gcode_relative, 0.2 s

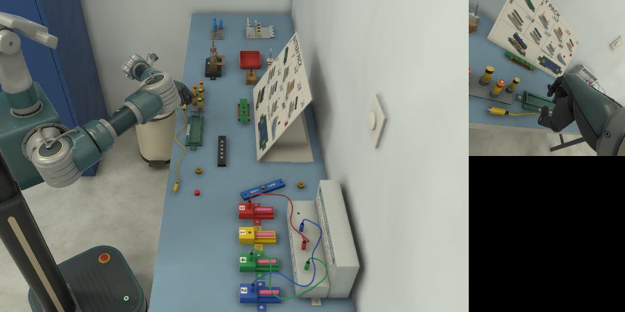R 555 103 72, 20 -26 -94, 60 -73 33, 13, tips 17 27 107, 18 66 108, 6 44 74, -10 40 67, -21 39 60. Base. Camera -18 -1050 1040, 41 59 -69, 83 -56 1

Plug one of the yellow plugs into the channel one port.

G91 G1 X-0.1 Y0.8 Z0.0 A0.0 B0.0 C0.0 S13.2
M100 (base) 21.4 35.5 -0.1
